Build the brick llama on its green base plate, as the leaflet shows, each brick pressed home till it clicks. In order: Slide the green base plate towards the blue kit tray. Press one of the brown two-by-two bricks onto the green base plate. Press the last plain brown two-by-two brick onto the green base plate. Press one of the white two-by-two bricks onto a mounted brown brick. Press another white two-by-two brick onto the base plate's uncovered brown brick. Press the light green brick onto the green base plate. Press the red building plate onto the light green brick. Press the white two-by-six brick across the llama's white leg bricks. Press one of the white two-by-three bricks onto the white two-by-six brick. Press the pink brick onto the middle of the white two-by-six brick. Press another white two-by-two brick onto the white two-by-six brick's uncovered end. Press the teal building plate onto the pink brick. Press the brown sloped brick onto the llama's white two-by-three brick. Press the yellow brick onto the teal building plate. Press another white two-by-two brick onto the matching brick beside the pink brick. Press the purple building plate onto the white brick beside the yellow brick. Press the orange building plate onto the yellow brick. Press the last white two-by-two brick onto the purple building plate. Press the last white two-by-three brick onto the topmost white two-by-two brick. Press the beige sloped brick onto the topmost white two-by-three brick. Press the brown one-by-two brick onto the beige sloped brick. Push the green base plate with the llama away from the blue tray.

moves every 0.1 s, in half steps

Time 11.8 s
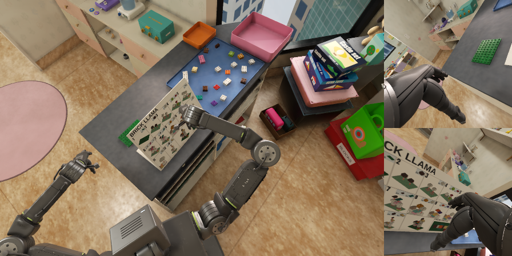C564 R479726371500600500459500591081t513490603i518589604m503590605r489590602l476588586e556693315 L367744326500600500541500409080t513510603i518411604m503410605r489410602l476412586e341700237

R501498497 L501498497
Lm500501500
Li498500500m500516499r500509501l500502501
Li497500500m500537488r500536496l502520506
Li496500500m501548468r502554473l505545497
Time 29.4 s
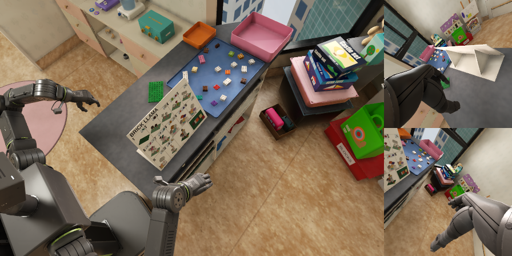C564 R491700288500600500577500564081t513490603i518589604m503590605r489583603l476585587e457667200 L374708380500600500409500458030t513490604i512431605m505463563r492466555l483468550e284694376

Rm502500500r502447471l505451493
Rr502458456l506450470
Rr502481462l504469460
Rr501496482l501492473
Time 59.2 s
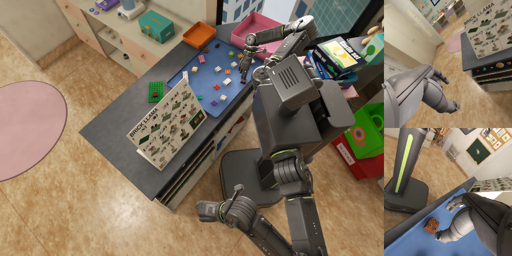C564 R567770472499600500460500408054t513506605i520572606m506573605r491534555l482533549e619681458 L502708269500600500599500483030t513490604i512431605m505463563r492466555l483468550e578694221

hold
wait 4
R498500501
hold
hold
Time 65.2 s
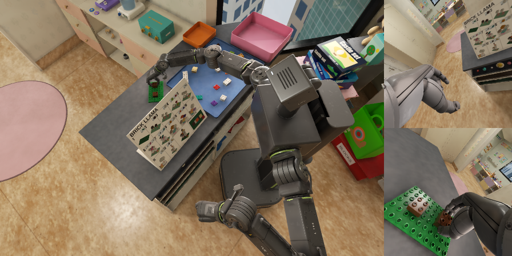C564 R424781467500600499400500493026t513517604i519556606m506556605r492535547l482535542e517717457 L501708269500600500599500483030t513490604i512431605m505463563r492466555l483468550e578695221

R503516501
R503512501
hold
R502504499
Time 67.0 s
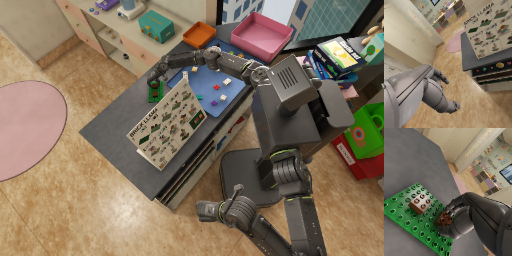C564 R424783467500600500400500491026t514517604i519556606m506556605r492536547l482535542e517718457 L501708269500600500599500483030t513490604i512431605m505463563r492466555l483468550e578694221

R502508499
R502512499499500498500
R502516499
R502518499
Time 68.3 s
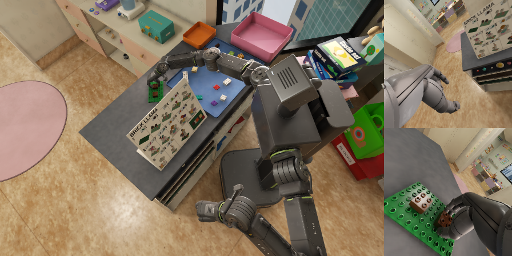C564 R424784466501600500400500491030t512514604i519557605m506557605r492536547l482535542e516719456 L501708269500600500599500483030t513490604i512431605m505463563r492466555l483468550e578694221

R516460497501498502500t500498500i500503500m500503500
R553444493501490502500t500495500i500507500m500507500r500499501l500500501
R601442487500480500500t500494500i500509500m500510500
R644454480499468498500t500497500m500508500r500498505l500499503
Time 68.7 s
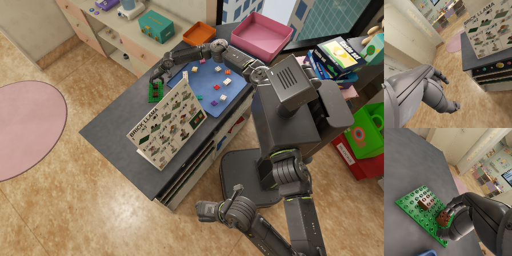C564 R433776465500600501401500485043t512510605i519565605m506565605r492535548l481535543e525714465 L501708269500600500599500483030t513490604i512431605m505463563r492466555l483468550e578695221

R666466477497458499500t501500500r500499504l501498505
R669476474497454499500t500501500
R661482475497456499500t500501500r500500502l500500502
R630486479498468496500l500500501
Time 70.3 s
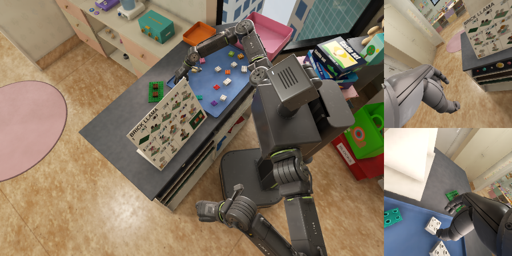C564 R470771460500600500411500455044t513511604i520567605m506568605r492534555l482533550e558699479 L501708269500600500599500483030t513490604i512431605m505463563r492466555l483468550e578694221

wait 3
R502526499t500504500i500498500m500498500
R502550499503498501500t500508499i500496499m500496499r500500499l501500499
R504564500t500501500i500499500m500499500r500499500l501500500
R507558501
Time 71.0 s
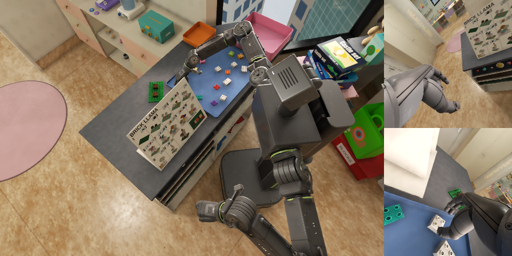C564 R470778460500600500411500454037t513516604i520564605m506565605r492534555l482533549e556701479 L501708269500600500599500483030t513490604i512431605m505463563r492466555l483468550e578694221

R508540503r500500501
R507522501i500501500
R507508501
R510504502
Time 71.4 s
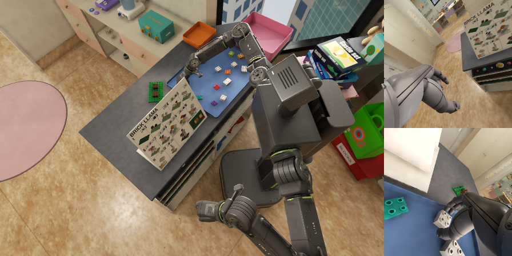C564 R471783460500600501411500454041t513512604i520566605m506566605r492534556l483533550e554702479 L501708269500600500599500483030t513490604i512431605m505463563r492466555l483468550e578694221

R508504503
R505504502
R503508501
R503512501
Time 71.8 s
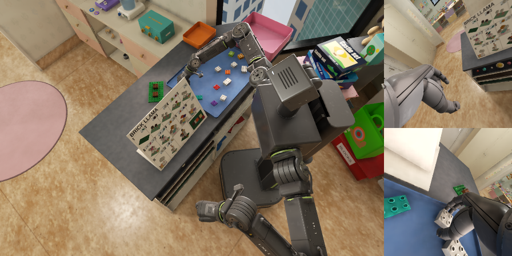C564 R472784461500600501411500454042t513512604i520566605m506566605r492534556l483533550e555702479 L501708269500600500599500483030t513490604i512431605m505463563r492466555l483468550e578694221

R503512501
hold
hold
R502498499
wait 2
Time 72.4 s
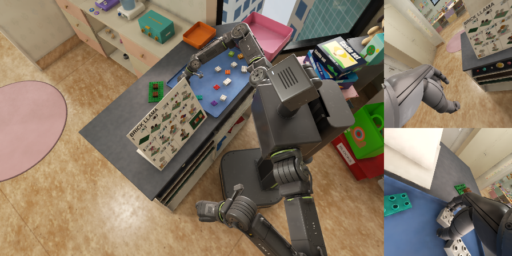C564 R472786461500600501411500454042t513512604i520566605m506566605r492534556l483533550e554703478 L501708269500600500599500483030t513490604i512431605m505463563r492466555l483468550e578694221

Rt500505500i500495500m500495500
hold
Rt500505500i500495500m500495500
Rt500504500i500495500m500495500
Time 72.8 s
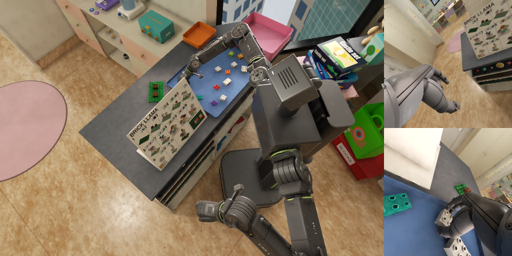C564 R472786461500600501411500454032t513517605i520561605m506561605r492534556l483533550e554703478 L501708269500600500599500483030t513490604i512431605m505463563r492466555l483468550e578694221

Rt500504500i500495500m500495500
Rt500504500i500495500m500495500
Rt500504499i500499499m500499499
Rt501512497i500496499m499496498r500500498l500500499
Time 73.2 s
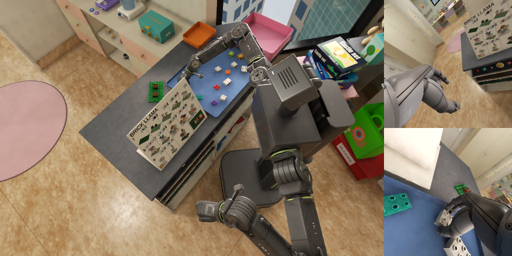C564 R472786461500600501411500454029t513518605i520559605m506559605r492534556l483533550e554703478 L501708269500600500599500483030t513490604i512431605m505463563r492466555l483468550e578694221

Rt502520495i499492498m499492497l500500498
Rt502521494i499490498m499490497r500500497
Ri499489497m500489496l500500498
Ri499488497r500500498l500500498
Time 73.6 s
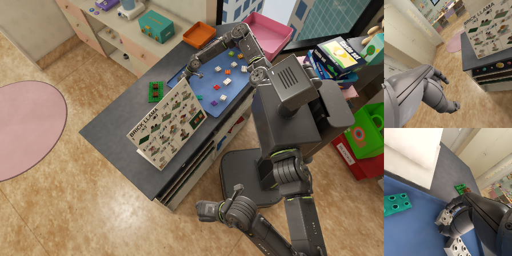C564 R472786461500600501411500454027t513520604i520559605m505559605r492534553l482533548e554703478 L501708269500600500599500483030t513490604i512431605m505463563r492466555l483468550e578694221

Rr500500498
Rt501520494i499489497m499490497r500500498l500500498
hold
Rt502521494r499500498l500501498
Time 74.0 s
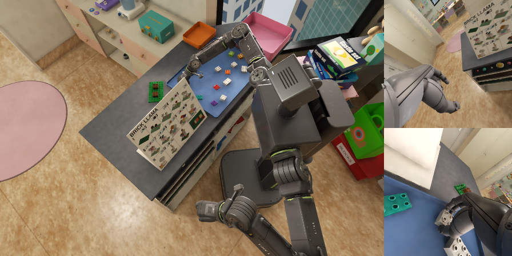C564 R472786461500600501411500454026t512519604i520558605m505558605r492534551l482533545e554703478 L501708269500600500599500483030t513490604i512431605m505463563r492466555l483468550e578694221

hold
Rr500500498l500501498
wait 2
R502480499r500501499l500501499
R502460504500502500500
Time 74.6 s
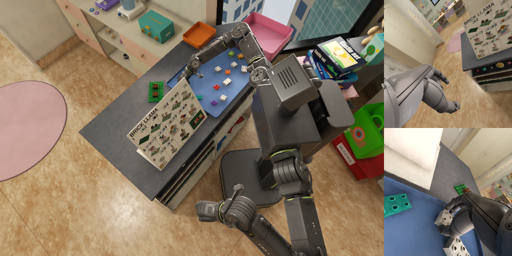C564 R472784461500600501411500454026t512519604i520558605m505558605r492534548l482535543e554703478 L501708269500600500599500483030t513490604i512431605m505463563r492466555l483468550e578694221

R503436532500506500500
R496426558500510500500
R465438567500516500500i498489497r499501499
R429460552500524500500
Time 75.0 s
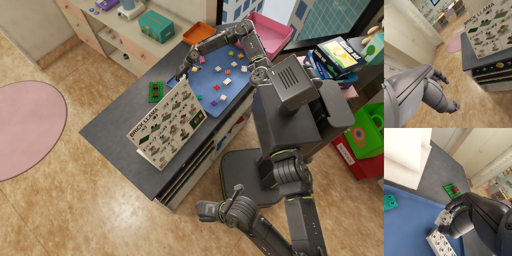C564 R469773469500600501408500460026t512519604i520558605m505558605r492535547l482535543e557699479 L502707269500600500599500483030t513490604i512431605m505463563r492466555l483468550e578694221

R392480507500530500500
R371488463500534500500e404548473
R364492430501534502500e390544462
R361494418503534501500e380538449
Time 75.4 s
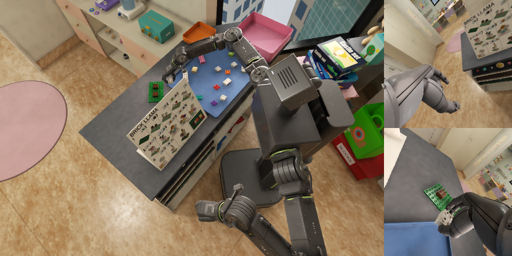C564 R448772464501600500403501478026t513519604i519558605m505558605r491535547l482535543e543707475 L501708269500600500599500483030t513490604i512431605m505463563r492466555l483468550e578694221

R364502414503532503500e378536437
R374512419503528503500
R404522438502518504500
R442530460501510502500
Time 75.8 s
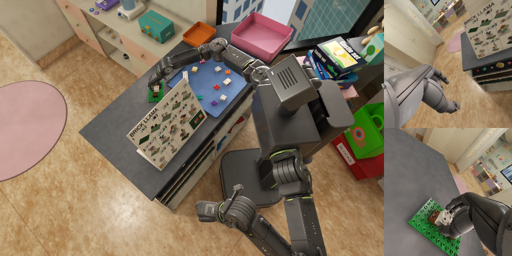C564 R428774452501600500400501492026t513519604i519558605m505558605r491535547l482535543e524712465 L501708269500600500599500483030t513490604i512431605m505463563r492466555l483468550e578694221

R474530480
R492526492
R499520498
R499514498
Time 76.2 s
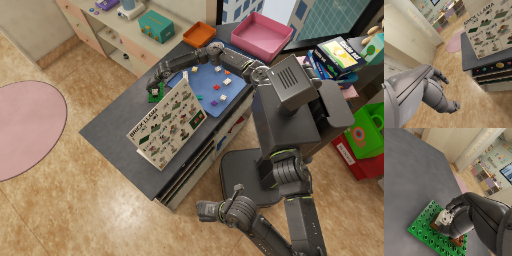C564 R426779451501600500400501493026t513519604i519558605m505558605r491535547l482535543e521715461 L502708269500600500599500483030t513490604i512431605m505463563r492466555l483468550e578695221

R502510499
hold
R503502501
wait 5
R503498501
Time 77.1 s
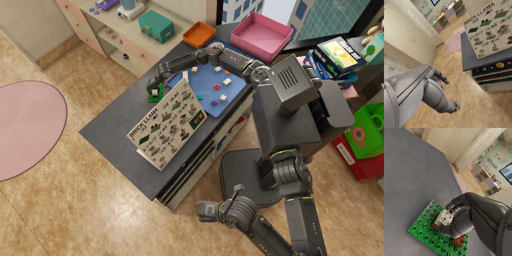C564 R426779451500600500400500493026t513519604i519558605m505558605r491535547l482535543e520716461 L502708269500600500599500483030t513490604i512431605m505463563r492466555l483468550e578694221

R503496501
R500494500500498500500
R500496500500496500500
Rt501521494r500501500
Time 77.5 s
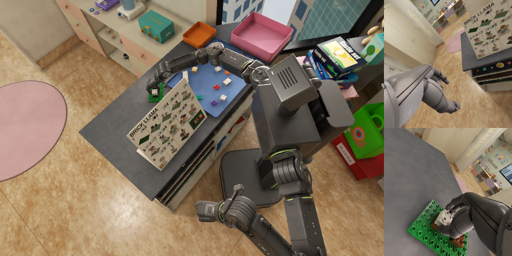C564 R426779451500600500400500492026t513519604i519558605m505558605r491535547l482535543e520716461 L501708269500600500599500483030t513490604i512431605m505463563r492466555l483468550e578694221

R502500499
R502504499
R502508499
R502512499
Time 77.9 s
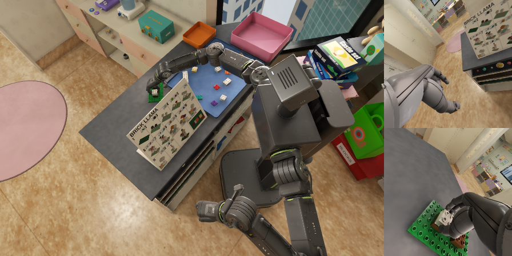C564 R426780451500600500400501491026t512519604i519558605m505558605r491536547l482535543e520716460 L501708269500600500599500483030t513490604i512431605m505463563r492466555l483468550e578694221

R502516499
R502518499
R503518501
hold
